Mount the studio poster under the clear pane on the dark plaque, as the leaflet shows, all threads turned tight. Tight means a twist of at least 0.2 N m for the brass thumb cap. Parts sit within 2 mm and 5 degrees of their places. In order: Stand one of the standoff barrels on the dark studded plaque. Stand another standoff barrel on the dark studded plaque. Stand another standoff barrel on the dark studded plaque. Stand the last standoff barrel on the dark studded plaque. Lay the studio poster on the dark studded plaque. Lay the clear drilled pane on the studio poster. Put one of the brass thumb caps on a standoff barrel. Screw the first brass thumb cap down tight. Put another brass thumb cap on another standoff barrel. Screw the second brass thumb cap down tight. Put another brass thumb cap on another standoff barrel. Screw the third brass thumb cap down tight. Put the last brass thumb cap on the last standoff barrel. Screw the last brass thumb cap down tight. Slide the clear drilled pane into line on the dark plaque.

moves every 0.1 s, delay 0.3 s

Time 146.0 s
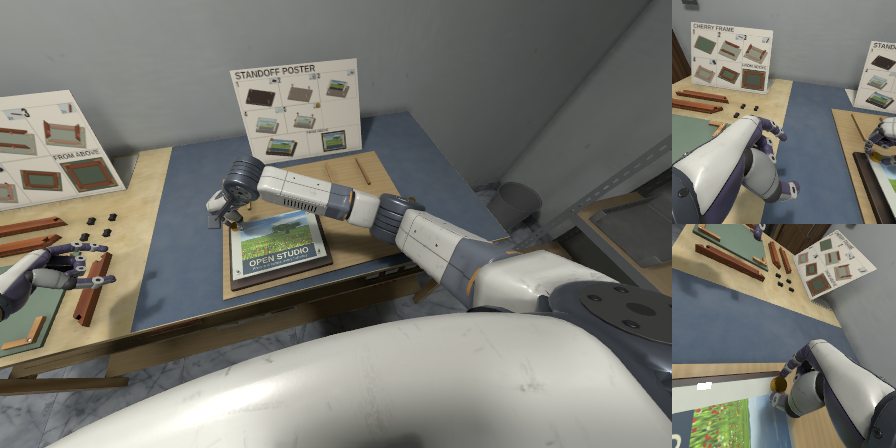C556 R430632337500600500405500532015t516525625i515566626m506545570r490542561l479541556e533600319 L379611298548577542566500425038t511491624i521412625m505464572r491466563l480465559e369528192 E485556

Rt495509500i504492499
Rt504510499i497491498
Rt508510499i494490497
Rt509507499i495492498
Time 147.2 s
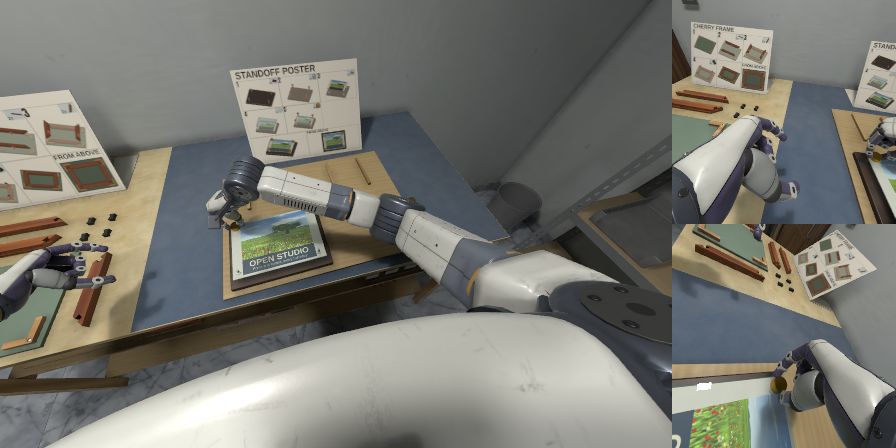C556 R430632337500600500405500532007t505531625i524560626m506545570r490542561l479541556e533600319 L379611298548577542566500425038t511491624i521412625m505464572r491466563l480465559e370528192 E485556

Rt506499500i498501500
Rt505497500i499503500
Rt504496500i499505500
Rt499497500i502503500
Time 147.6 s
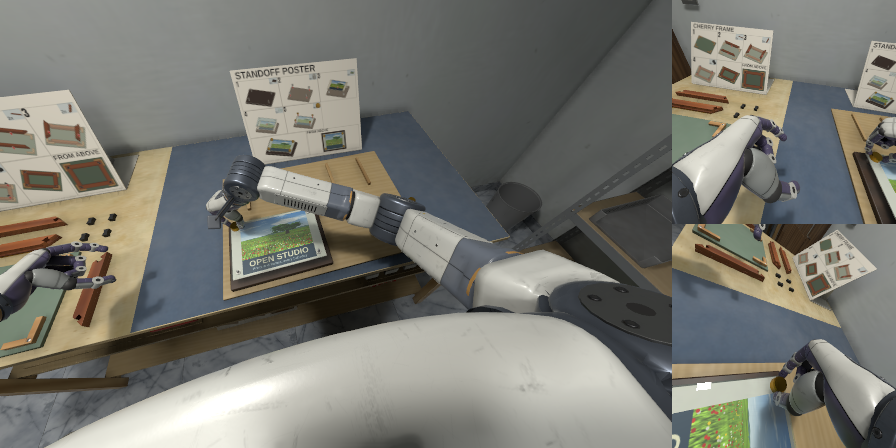C556 R430632338500600500405500532011t512528625i516563626m506545570r490542561l479541556e533600319 L379611298548577542566500425038t511491624i521412625m505464572r491466563l480465559e370528192 E485556

Rt491500500i509500500
Rt485504500i514496500
Rt485508500i514493500
Rt492508499i508492499
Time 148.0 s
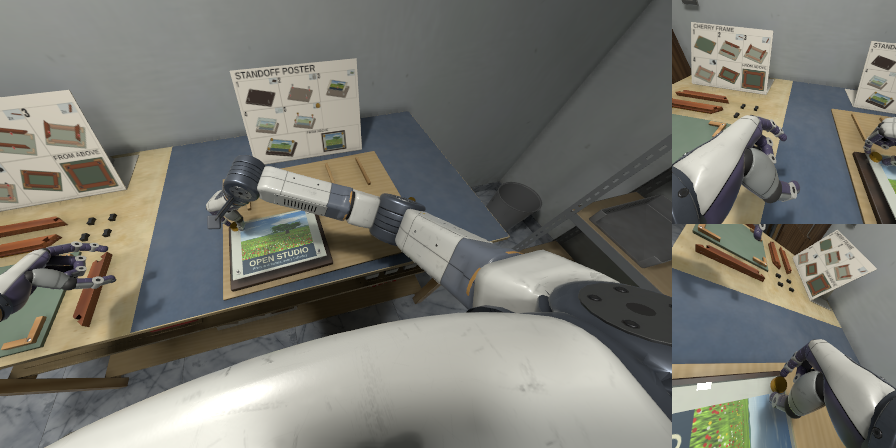C556 R430632337500600500405500532017t516525625i515567626m506545570r490542561l479541556e533600320 L379611298548577542566500425038t511491624i521412625m505464572r491466563l480465559e369528192 E485556

Rt501510499i500491498
Rt507511499i494489497
Rt508509499i493490497
Rt509506500i495493498
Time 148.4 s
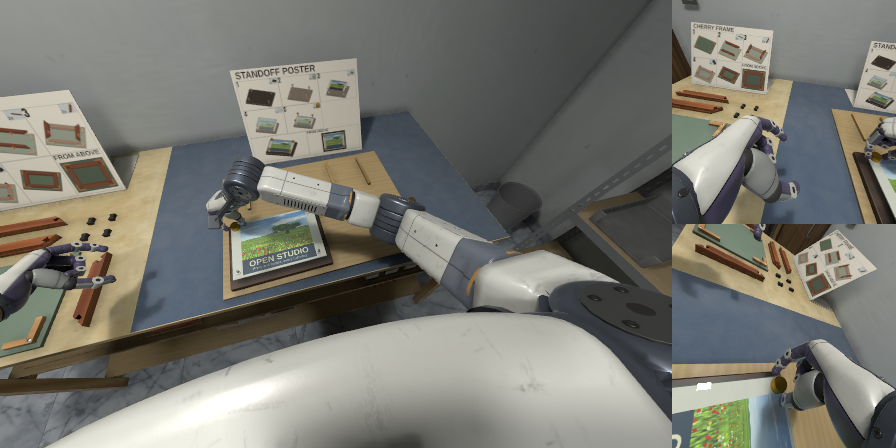C556 R430632337500600500405500532008t499530625i531561626m506545570r490542561l479541556e533600320 L379611298548577542566500425038t511491624i521412625m505464572r491466563l480465559e369528192 E485556

Rt509505500i495494498
Rt510505499
Rt511505498i494494497
Rt512506498i493494497
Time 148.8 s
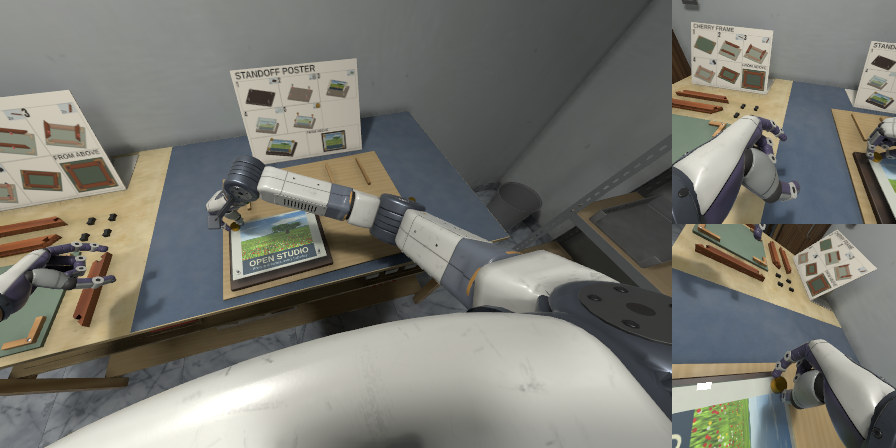C556 R430632337500600500405500532002t501534625i528557625m506545570r490542561l479541556e533600320 L379611298548577542566500425038t511491624i521412625m505464572r491466563l480465559e369528192 E485556

Rt512507498i493494497
Rt512508498i494492497
Ri496492497
Rt511510497
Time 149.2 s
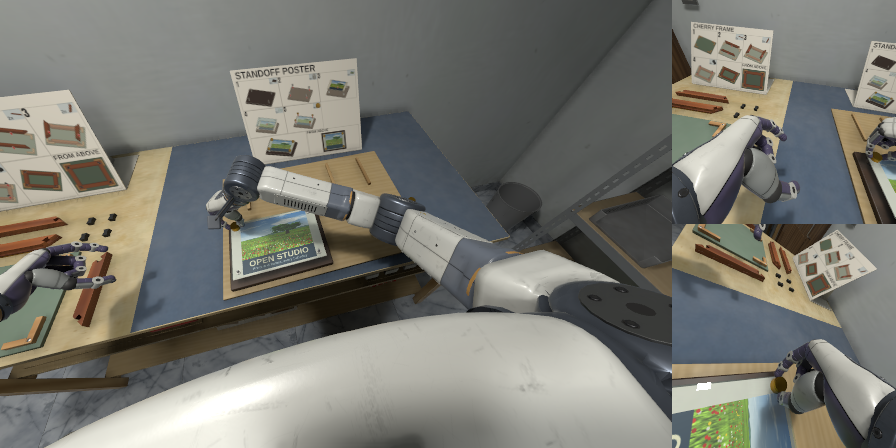C556 R430632337500600500405500532007t506530624i523560625m506545570r490542561l479541556e533600319 L379611298548577542566500425038t511491624i521412625m505464572r491466563l480465559e370528192 E485556

Rt507498500i498503500
Rt506495500i498505500
Rt503496500i499505500
Rt494498500i505502500
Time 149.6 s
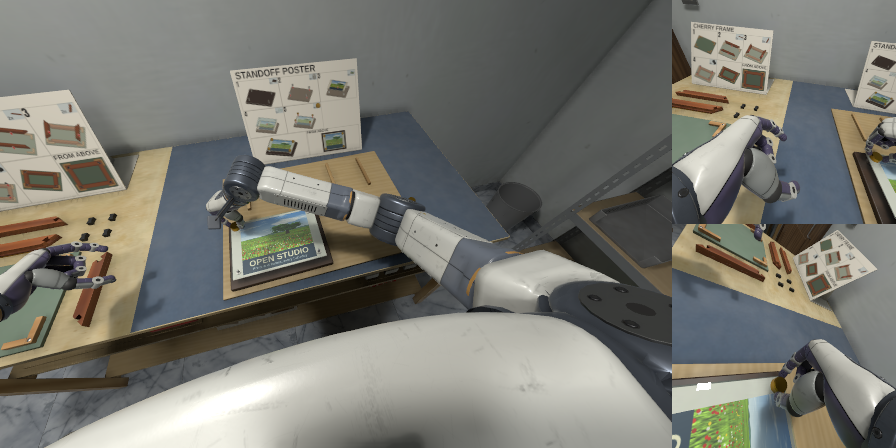C556 R430632337500600500405500532010t511528625i516563625m506545570r490542561l479541556e533600319 L379611298548577542566500425038t511491624i521412625m505464572r491466563l480465559e370528192 E485556

R500501500t487503500i512498500
Rt484507500i515493500
Rt489508500i511492500
Rt497509500i503491499
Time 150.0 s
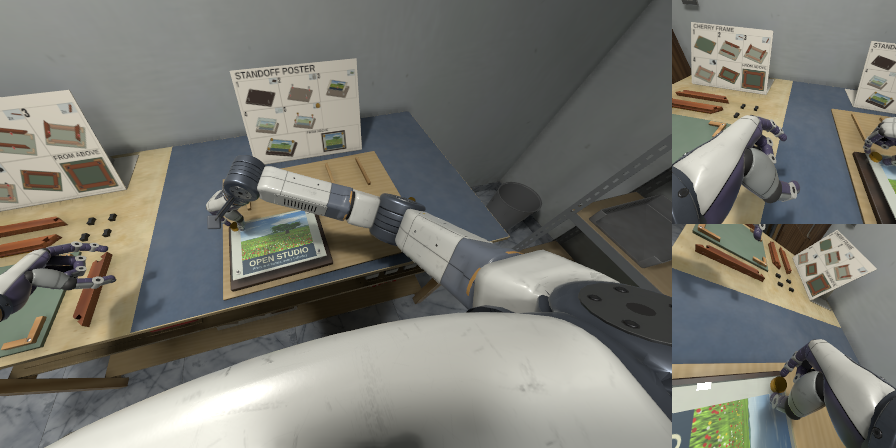C556 R430632337500600500405500532017t514524625i516567625m506545570r490542561l479541556e533600320 L379611298548577542566500425038t511491624i521412625m505464572r491466563l480465559e369528192 E485556

Rt505510499i496490498
Rt509511499i494490497
Rt509506500i495493498
Rt509505500i495493498
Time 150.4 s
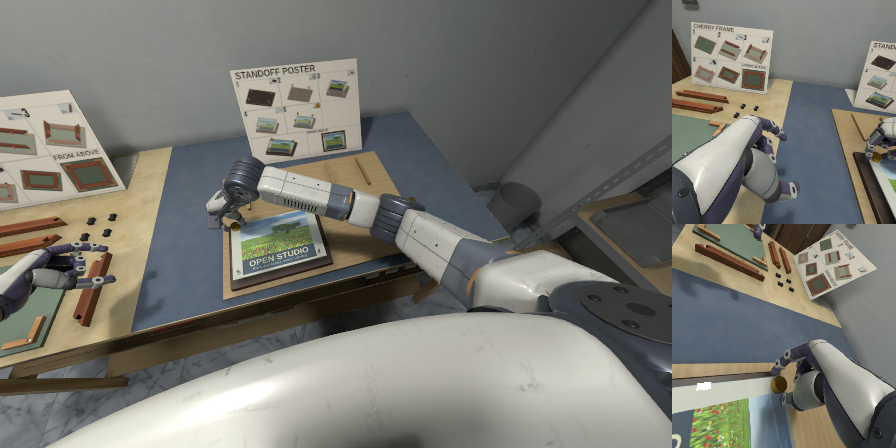C556 R430632337500600500405500532006t499531625i531559625m506545570r490542561l479541556e533600320 L379611298548577542566500425038t511491624i521412625m505464572r491466563l480465559e369528192 E485556

Rt510505499i495494497
Rt510505499i494494497
Rt512505499i494494497
Rt513506498i493494497
Rt514507498i494493497
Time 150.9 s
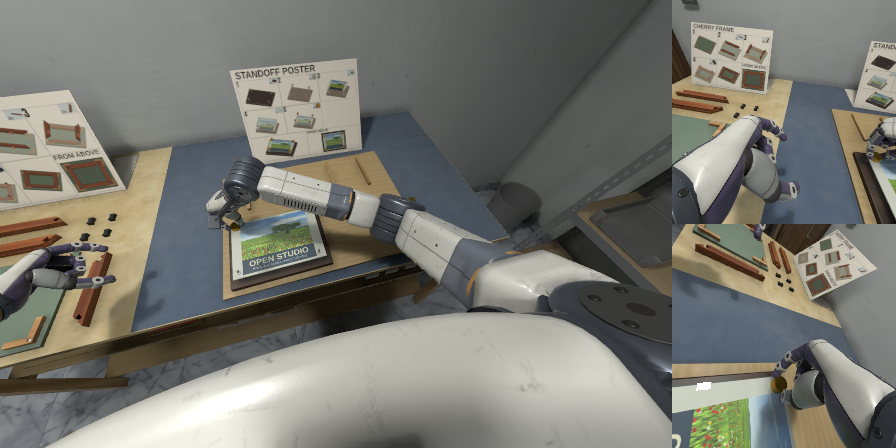C556 R430632337500600500405500532003t502533625i527558626m506545570r490542561l479541556e533600319 L379611298548577542566500425038t511491624i521412625m505464572r491466563l480465559e369528192 E485556

Rt513508498i494492497
Rt513509498
Rt509507499i498493498
Rt508501500i499498499
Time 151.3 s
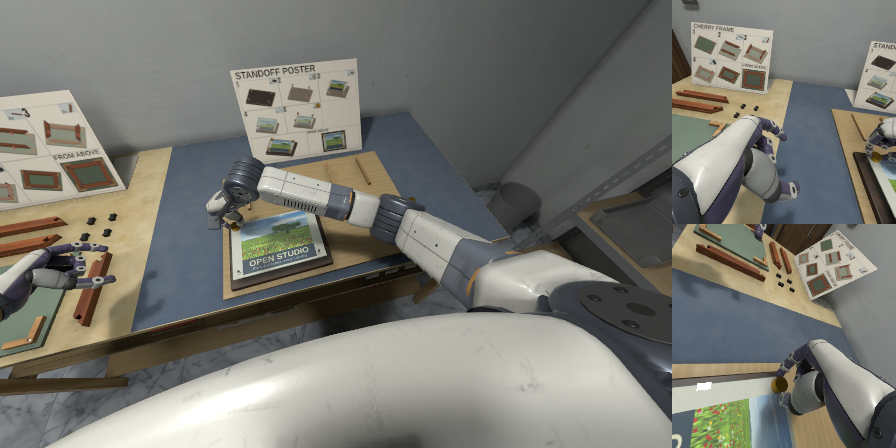C556 R430632337500600500405500532008t506530624i520562625m506545570r490542561l479541556e533600320 L379611299548577542566500425038t511491624i521412625m505464572r491466563l480465559e370528192 E485556

Rt506495500i499504500
Rt506494500i499505500
hold
Ri500502500
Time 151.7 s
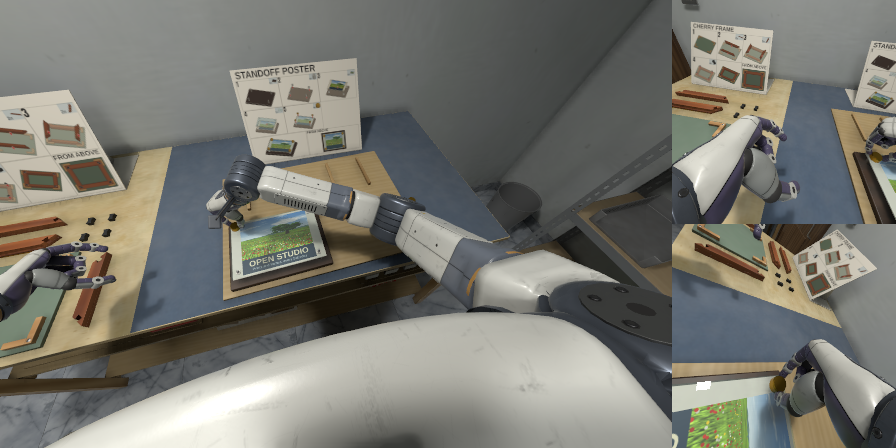C556 R430632338500600500405500532010t510529624i516563625m506545570r490542561l479541556e533600319 L379611298548577542566500425038t511491624i521412625m505464572r491466563l480465559e369528192 E485556

Rt500499500
hold
Rt500501500m500500501r500500501
Ri500501500m500500502r500498504l500499503
Rl500498503
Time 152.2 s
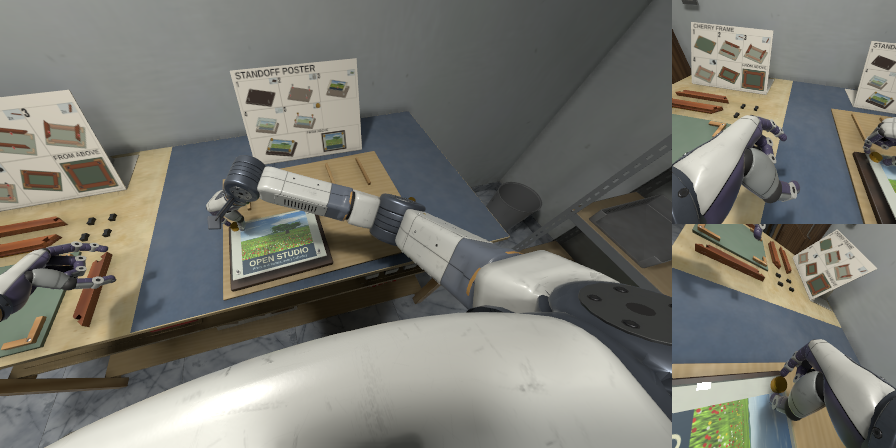C556 R430632337500600500405500532018t515523624i515568625m506545570r490542561l479541556e533600319 L379611298548577542566500425038t511491624i521412625m505464572r491466563l480465559e369528192 E485556

R501498500t500494500i500508500m500500502
R503488501t499493500r500500502l500500501
R510479504r500500501l501500501
R526479509m500499502
R543486514500502500500t500499500
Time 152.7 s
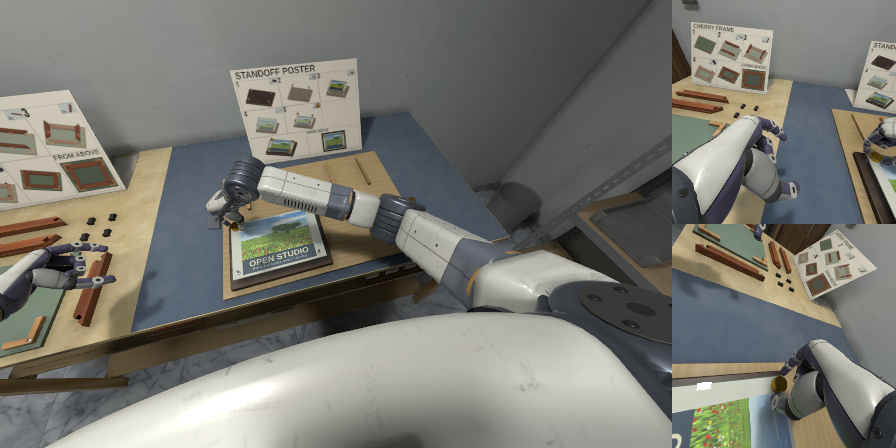C556 R430632337500600500405500532022t515522624i515572625m507545572r490540565l478539559e533600319 L379611298548577542566500425038t511491624i521412625m505464572r491466563l480465559e369528192 E485556

R555493519500505499500
R557498519499508499500
R558500519500511499500
R557500519500512500500
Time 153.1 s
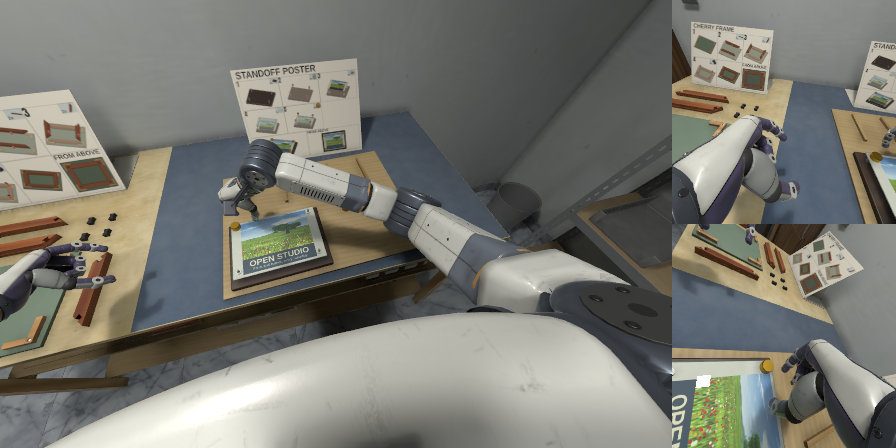C556 R442625341499600500406499534027t515517624i515576625m507544574r490540566l479539559e541599322 L380611299549576542566500425038t511491624i521412625m505464572r491466563l480465559e370528192 E485556

R557500519500513500500
R557500519499514500500e548497493
R557500519500514499500
R557501519500514499500
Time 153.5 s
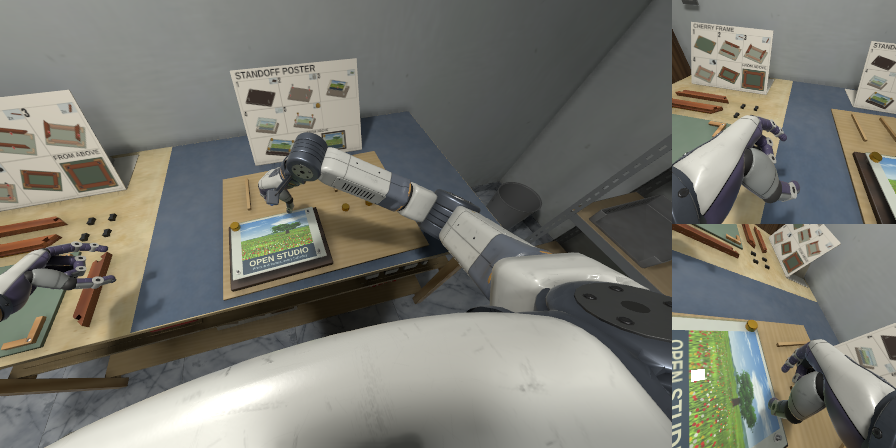C556 R465624349500600501412499547028t515517624i515576625m507544574r490540566l479539559e561601322 L379611298549576542566500425038t511491624i521412625m505464572r491466563l480465559e370528192 E485556

R556508518500513499500
R553515518500512500500
R545523515500510500500
R537527513500508500500
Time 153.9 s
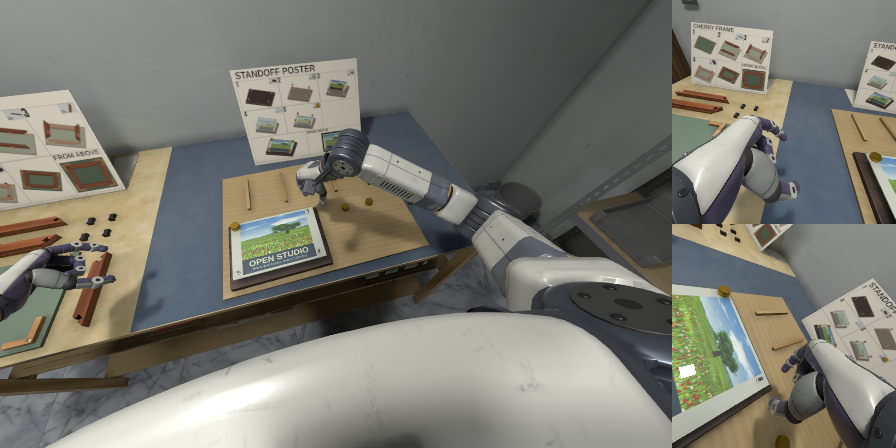C556 R487624356500600500423500563028t515517624i515576625m507544574r490540566l479539559e580600318 L379611298549576542566500425038t511491624i521412625m505464572r491466563l480465559e369528192 E485556

R526525509
R516517505500502499500
R508510502
R504506501
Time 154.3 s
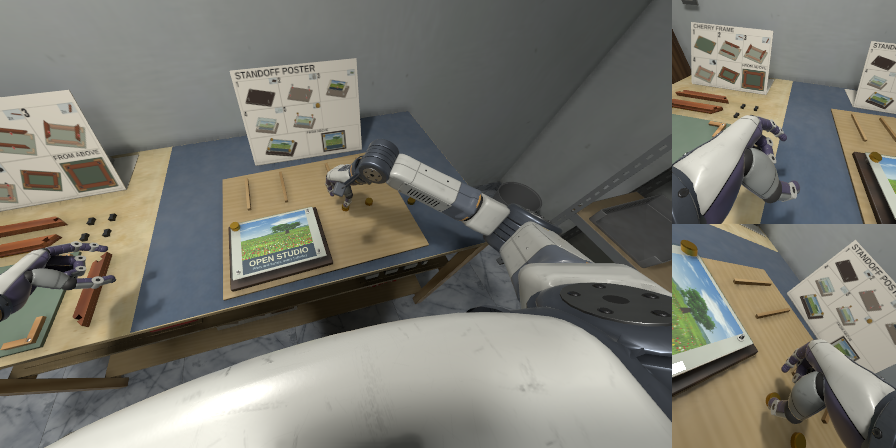C556 R504633362500600500431500573028t515517624i515576625m507544574r490540566l479539559e594600310 L379611298548577542566500425038t511491624i521412625m505464572r491466563l480465559e369528192 E485556

R502502501
hold
hold
R500500500
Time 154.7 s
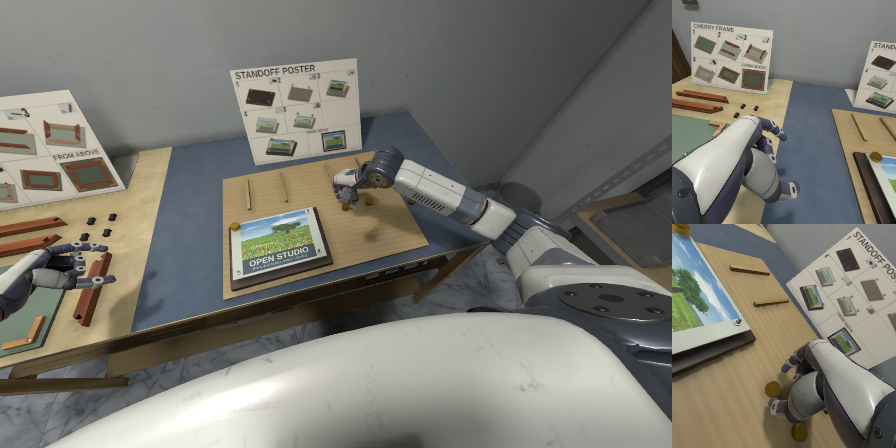C556 R508637363501600500432500573028t515517624i515576625m507544574r490540566l479539559e597600308 L379611298548577542566500425038t511491624i521412625m505464572r491466563l480465559e370528192 E485556

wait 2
R501504499t500505500i500495500
R501507499
R502510499t500505500i500495500
R501511499t500504500i500495500
R500509499t500504500i500495500
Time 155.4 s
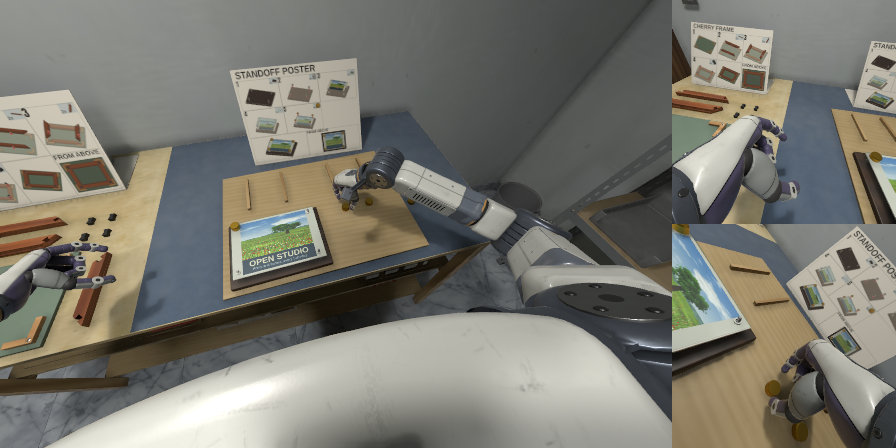C556 R508638363501600500432500573025t515519624i515574625m507544574r490540566l479539559e597600308 L379611298548577542566500425038t511491624i521412625m505464572r491466563l480465559e370528192 E485556

R500506500t500504500i500495500
R500503500t500504500i500495500
Rt500504500i500495500
Rt500504500i500495500
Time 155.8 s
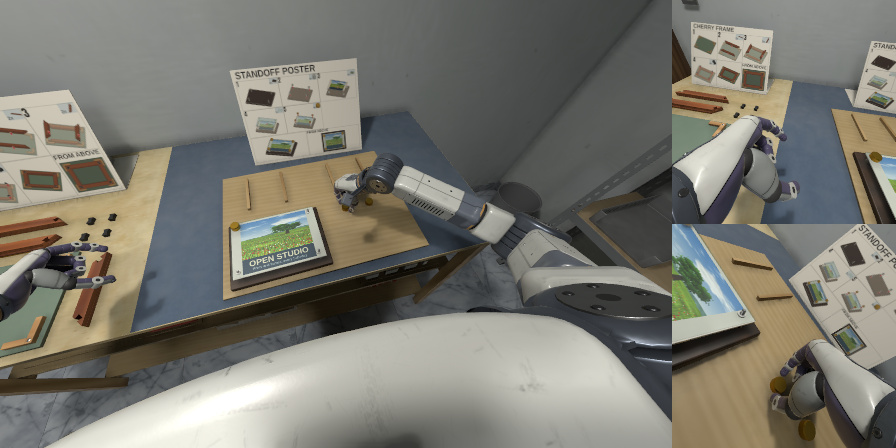C556 R508642363501600500432500573016t515524624i516568626m507544574r490540566l479539559e598601306 L379611298548577542566500425038t511491624i521412625m505464572r491466563l480465559e369528192 E485556

Rt500501500i500498500
Rt500505499i500494498m500500499r500500499l500500499
Rt501509497i502490496m500500497r500500497l500500497
Rt501511497i502488496
Rt501511497m500500497r500500497
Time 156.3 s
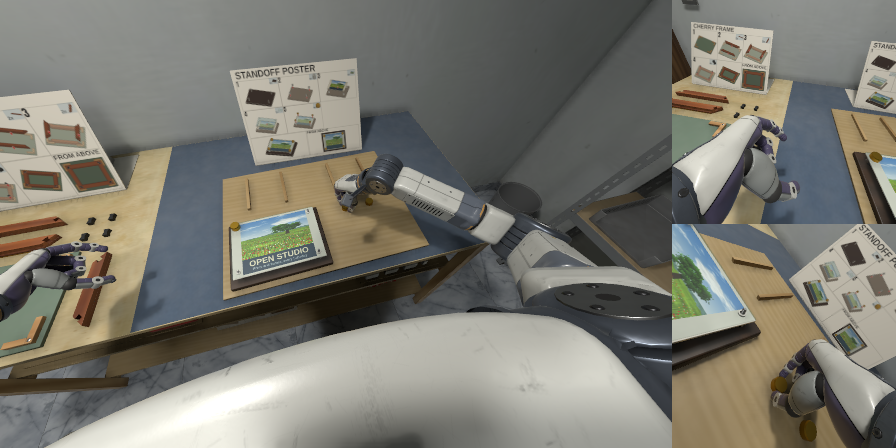C556 R508642363501600500432500573012t515527625i515565626m507544574r490540566l479539559e598602306 L379611298548577542566500425038t511491624i521412625m505464572r491466563l480465559e370528192 E485556

Rt501512497m500500497r500500497l501501498
R500494500m500500497l501501498
R500483500m500500497r500500497l501501498
R498469496i501489497m500500497r500500497l500500498
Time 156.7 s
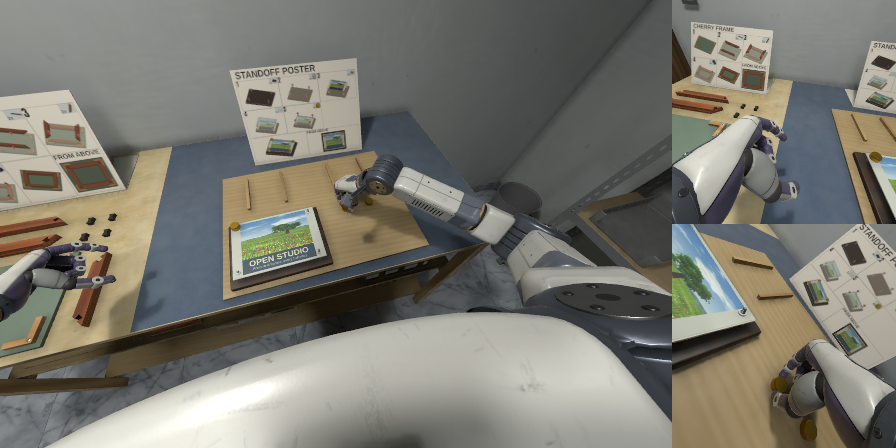C556 R508642363501600500432500573011t515528624i516563625m507544571r490540563l479539556e598602306 L379611298548577542566500425038t511491624i521412625m505464572r491466563l480465559e369528192 E485556

R495458488
R490459474m500500497r500501497l500500498
R485471459e498496505
R481486448m500500497l500501498
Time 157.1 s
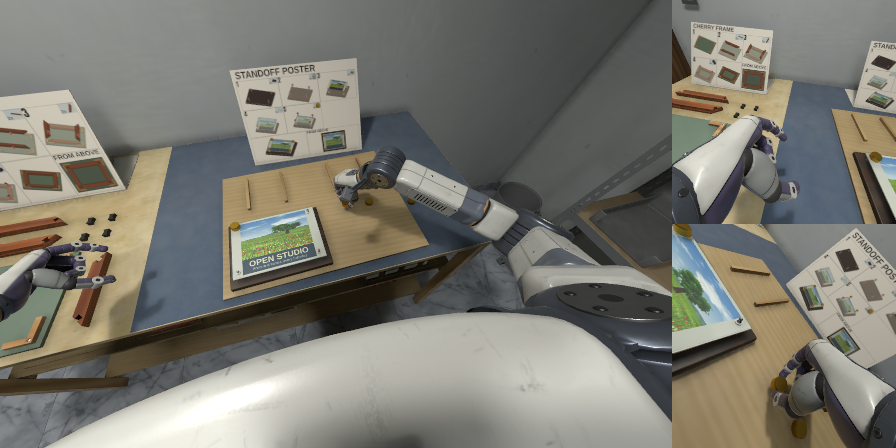C556 R508634362501600500432500573011t515528624i515563625m507544567r490540560l479540554e598600307 L379611298548577542566500425038t511491624i521412625m505464572r491466563l480465559e369528192 E485556

R479495445
R480501447m500501498r499501499
R482505451
R485506460
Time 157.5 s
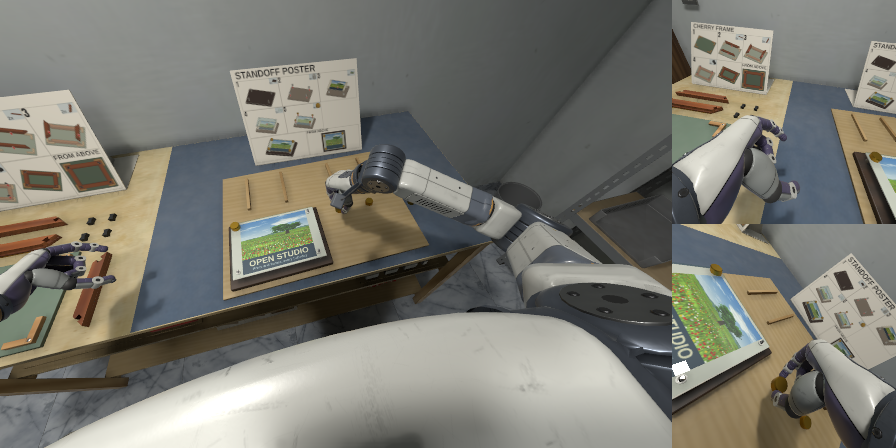C556 R502624345501600501432500573011t515528624i515563625m507544564r490541557l479541552e597599309 L379611298548577542566500425038t511491624i521412625m505464572r491466563l480465559e369528192 E485556

R489506472r500502499l500501500
R494505483
R497504491
hold
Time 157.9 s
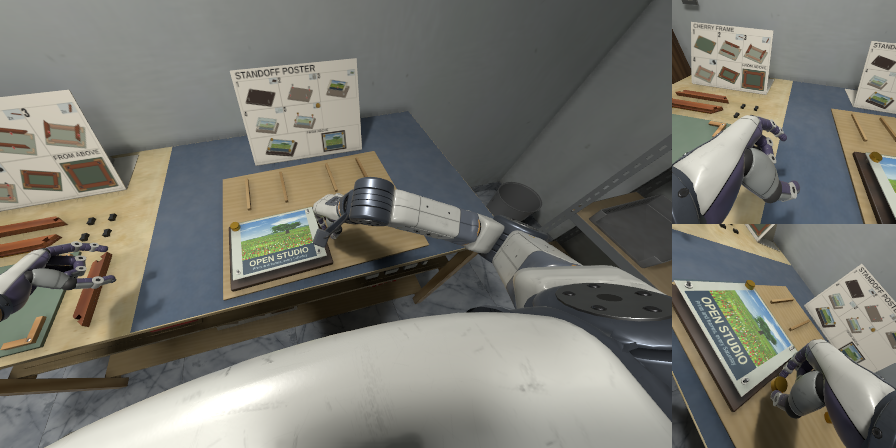C556 R495626327501600501432500573011t515528624i515563625m507545562r490542557l478541551e591605308 L379611298548577542566500425038t511491624i521412625m505464572r491466563l480465559e370528192 E485556

R499500498
hold
R500500500
hold
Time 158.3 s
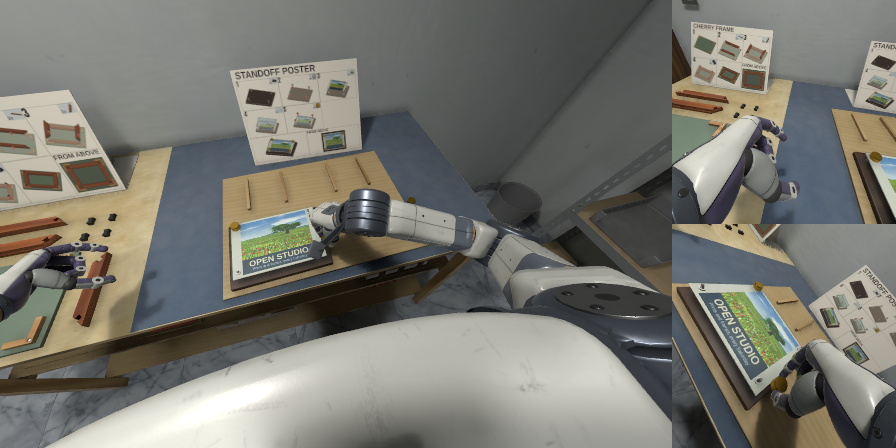C556 R494627324501600500432500573011t515528624i515563625m507545562r490543556l478542551e589607307 L379611298548577542566500425038t511491624i521412625m505464572r491466563l480465559e369528192 E485556

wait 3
R496500496
R492500492
R489500489
R489501489
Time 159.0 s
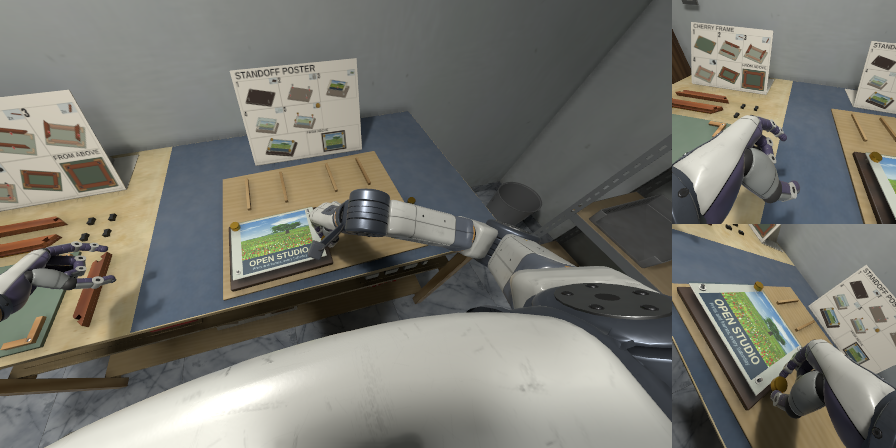C556 R494627324501600500432500573011t515528624i515563625m507545562r490543556l478542551e589607307 L379611298548577542566500425038t511491624i521412625m505464572r491466563l480465559e369528192 E485556

R492503492
R496504496
R499505499
R500505500
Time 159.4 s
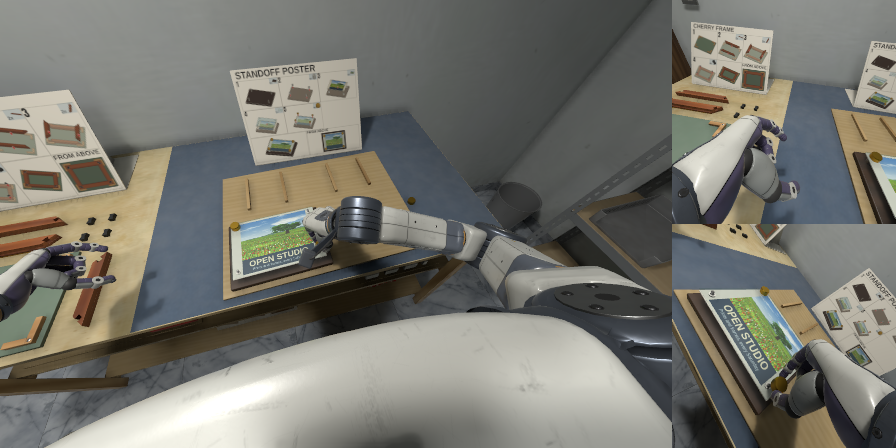C556 R490628320501600500432500573011t515528624i515563625m507545562r490543556l478542551e584610307 L379611298548577542566500425038t511491624i521412625m505464572r491466563l480465559e370528192 E485556

R500505500
R500505500
R500504500
R501503500
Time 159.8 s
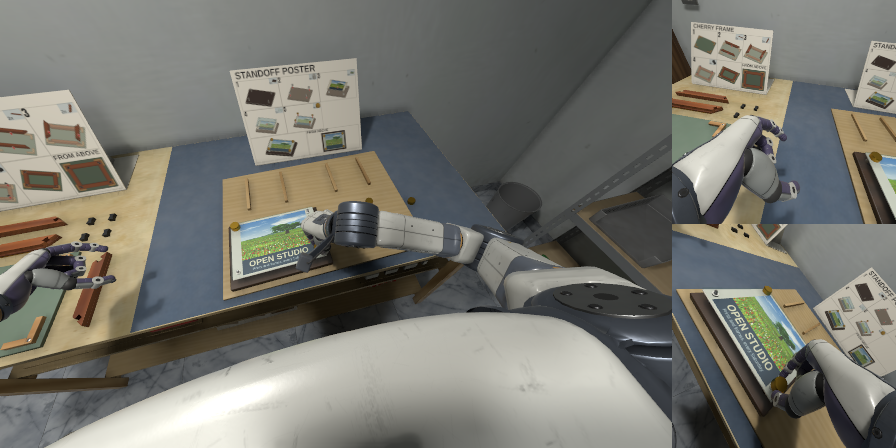C556 R489629319501600500432500573011t515528624i515563625m507545562r490543556l478542551e583611306 L379611298548577542566500425038t511491624i521412625m505464572r491466563l480465559e369528192 E485556

hold
hold
R500500500
hold
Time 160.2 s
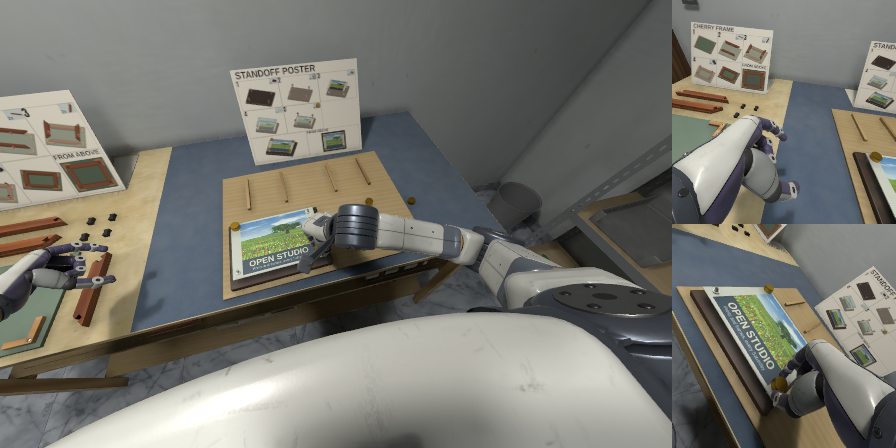C556 R489631319501600500432500573011t515528624i515563625m507545562r490543556l478542551e584611306 L379611298548577542566500425038t511491624i521412625m505464572r491466563l480465559e370528192 E485556

hold
Rt501504499i501496499m500500501r500500501l500500501
Rt500496500i500504500m500500502r500499502
Rt498495500i501505500m500500503l500499502
Rt493497500i506503500r500499502l501499502
Rt487502500i512498500m500500503r500500502l501499502
Rt485506500i514494500r500500502
Rt490508500i510492500l500500501
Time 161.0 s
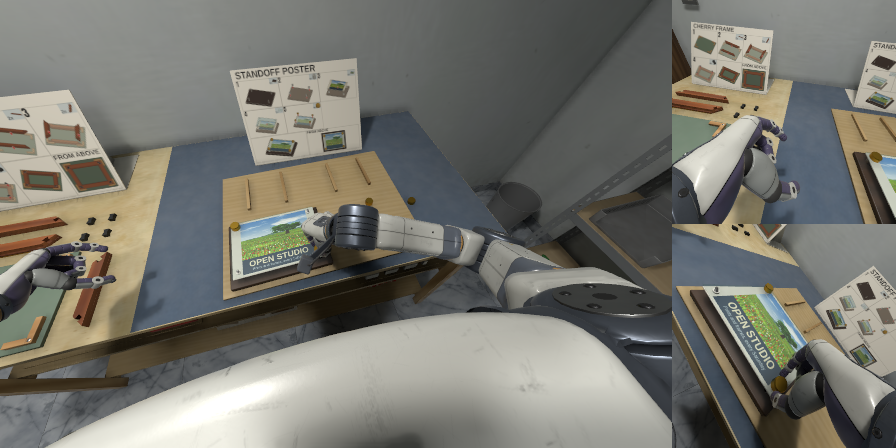C556 R489631319501600500432500573015t515526624i515566625m507545564r490542558l478542552e584611306 L379611298548577542566500425038t511491624i521412625m505464572r491466563l480465559e370528192 E485556

Rt498509500i503492499m500500501r500500501l500500501
Rt505510499i496490498r500500501l500500501
Rt508511499i493489497m500500501
Rt509506499i495493498r500500501
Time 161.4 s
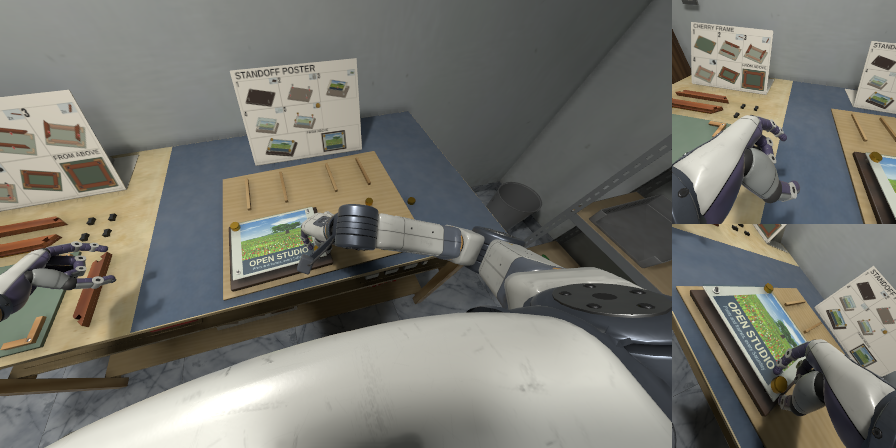C556 R489631319501600500432500573010t500529624i530562626m507545567r490542560l478541554e584611306 L379611298548577542566500425038t511491624i521412625m505464572r491466563l480465559e369528192 E485556

Ri495494498l501500501
Rt510505499
Rt510506499i494494497m500500501
Rt510507498i494494497
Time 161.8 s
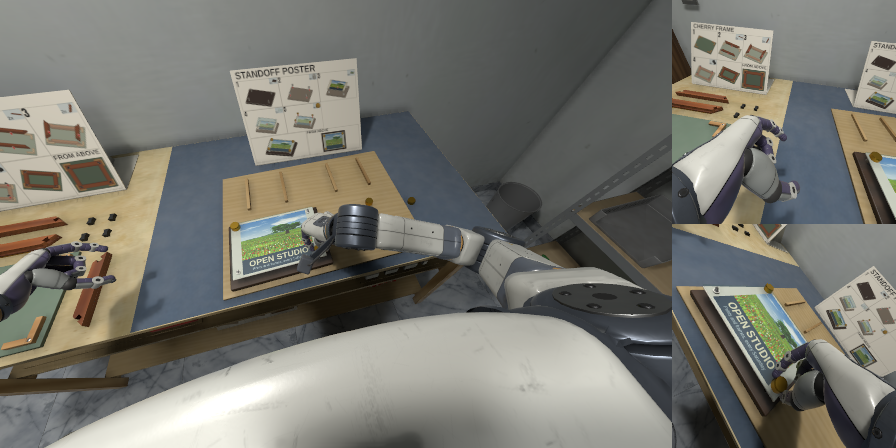C556 R489631319501600500432500573002t501534624i528558625m507545568r490542561l478541555e584611306 L379611298548577542566500425038t511491624i521412625m505464572r491466563l480465559e369528192 E485556

Rt511507498i494493497
Rt511508497i495492497
Rt510509497i495491497
hold
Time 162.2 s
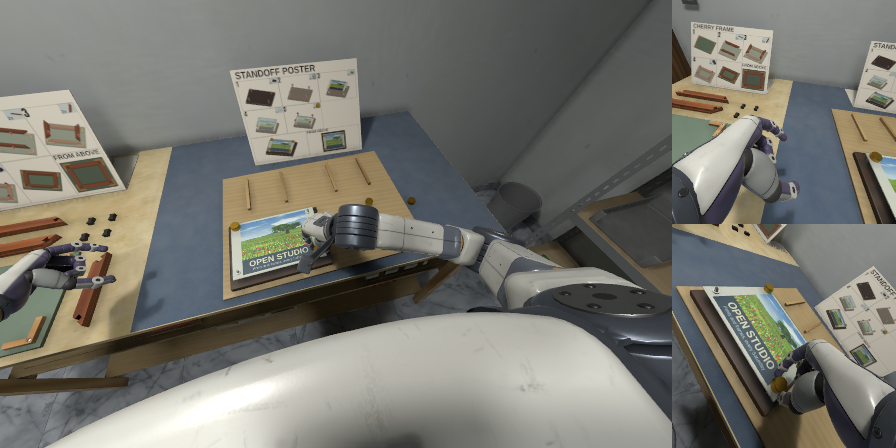C556 R489631319501600500432500573008t506531624i524561626m507545569r490542561l479541556e584611305 L379611298548577542566500425038t511491624i521412625m505464572r491466563l480465559e369528192 E485556

Rt503499500i497501500
Rt501496500i499504500
Rt500496500i500505500
Rt496497500i504503500r500500501
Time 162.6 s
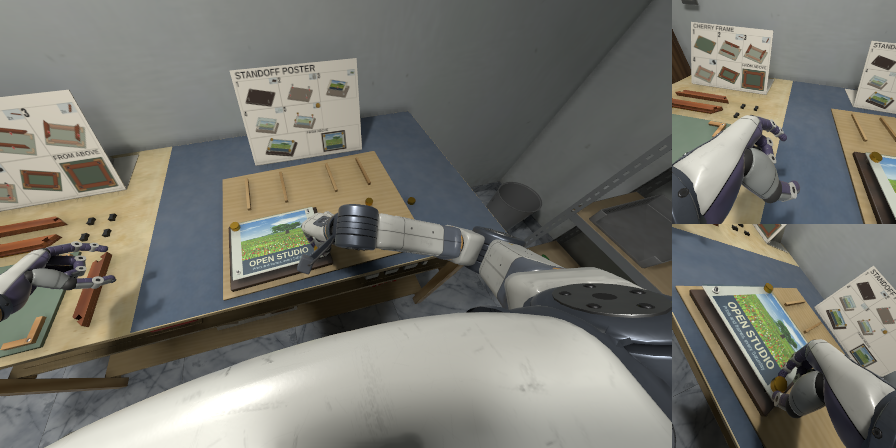C556 R489631319501600500432500573011t514528624i516563625m507545569r490542561l479541556e584611305 L379611298548577542566500425038t511491624i521412625m505464572r491466563l480465559e369528192 E485556

Rt490501500i510499500
Rt486505500i514495500
Rt487508500i512493500
Rt494509499i505492499
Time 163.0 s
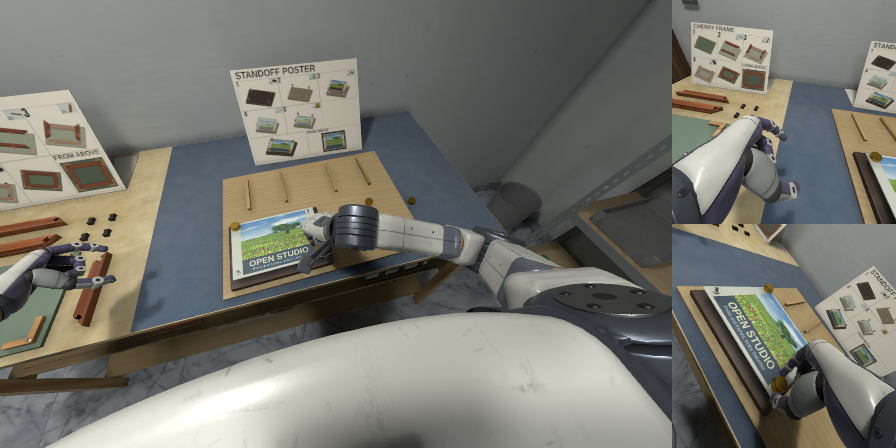C556 R489631319501600500432500573017t514524624i516567626m507545569r490542562l479541556e584611306 L379611298548577542566500425038t511491624i521412625m505464572r491466563l480465559e369528192 E485556

Rt502510499i498491498
Rt508511499i494489497
Rt510507500i495492498
hold
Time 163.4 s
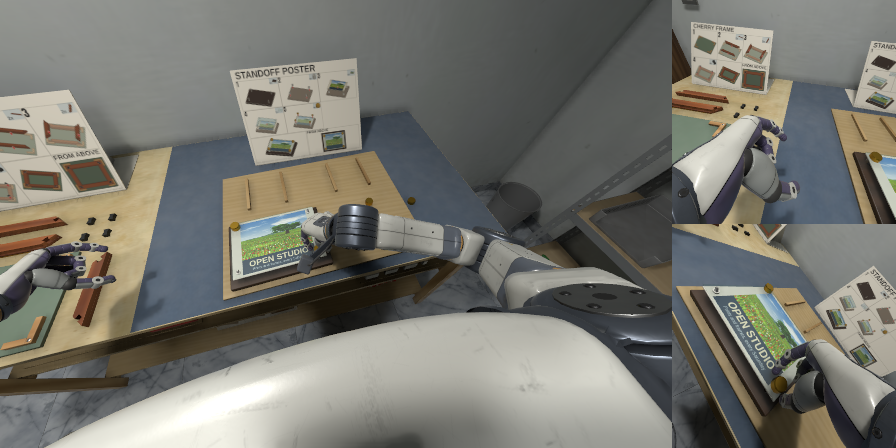C556 R489631319501600500432500573007t499531624i531561626m507545569r490542562l479541556e584611306 L379611298548577542566500425038t511491624i521412625m505464572r491466563l480465559e369528192 E485556

Rt509505500i495494498
Rt509506498i494494497
Rt510506498i493494497
Rt511506498i494493497
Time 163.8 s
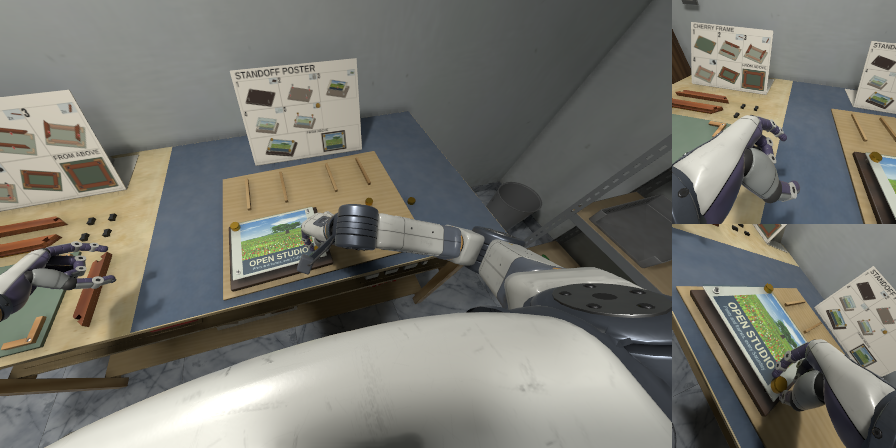C556 R489631319501600500432500573003t502534624i528558625m507545569r490542562l479541556e584611306 L379611298548577542566500425038t511491624i521412625m505464572r491466563l480465559e369528192 E485556

Rt511508498i494493497
Rt510509497i495492497
Rt509510497i496491497
Rt504500500i497500500
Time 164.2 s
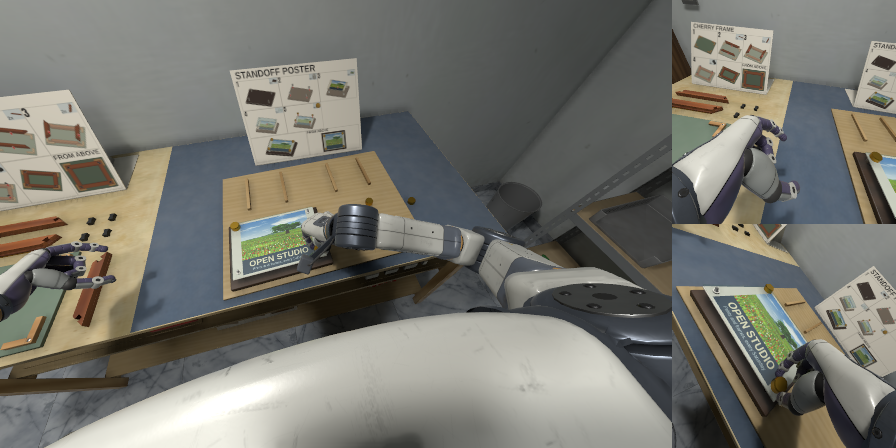C556 R489631319501600500432500573009t507530624i522561626m507545569r490542562l479541556e584611306 L379611298548577542566500425038t511491624i521412625m505464572r491466563l480465559e370528192 E485556

Rt502497500i498503500
Rt501496500i500505500
Rt498497499i502503499
Rt492499500i508501500
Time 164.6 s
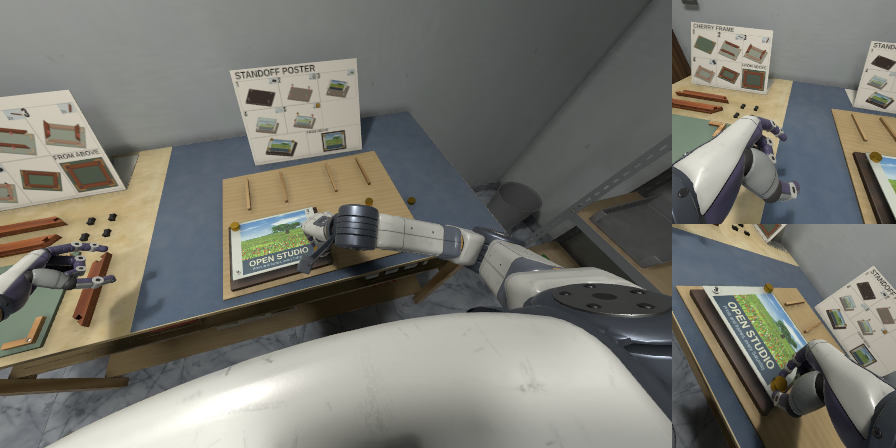C556 R489631319501600500432500573011t514528624i516563626m507545569r490542562l479541556e584611305 L379611298548577542566500425038t511491624i521412625m505464572r491466563l480465559e369528192 E485556

Rt487503500i513496500
Rt486507500i514493500
Rt491508500i508492500
Rt499509500i500492499
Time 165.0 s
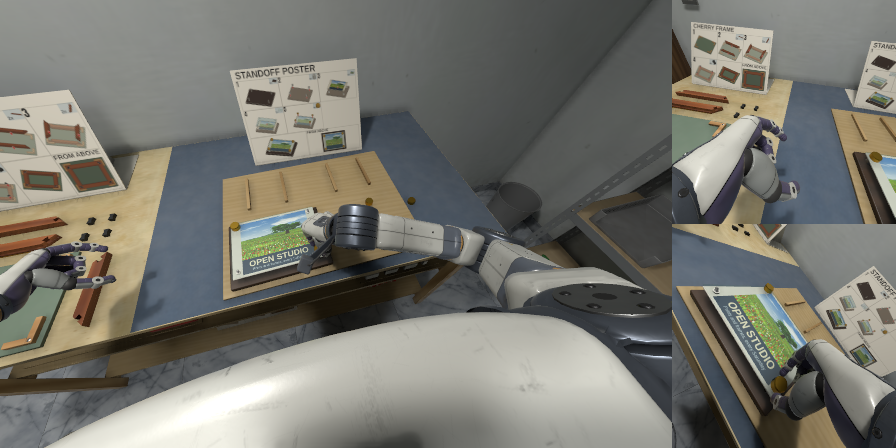C556 R489631319501600500432500573017t512524624i518567625m507545569r490542562l479541556e584611306 L379611298548577542566500425038t511491624i521412625m505464572r491466563l480465559e369528192 E485556

Rt506510499i495490498
Rt509510499i494490497
Rt509506499i495493498
hold
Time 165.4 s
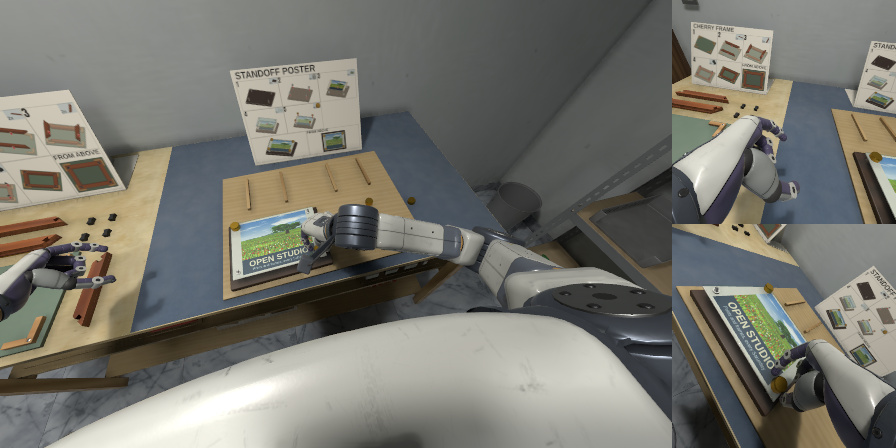C556 R489631319501600500432500573005t499532624i530559625m507545569r490542562l479541556e584611306 L379611298548577542566500425038t511491624i521412625m505464572r491466563l480465559e369528192 E485556

Rt509506499i495494498
Rt510506499i494494497
Rt511506498i494494497
Rt512507498i494493497
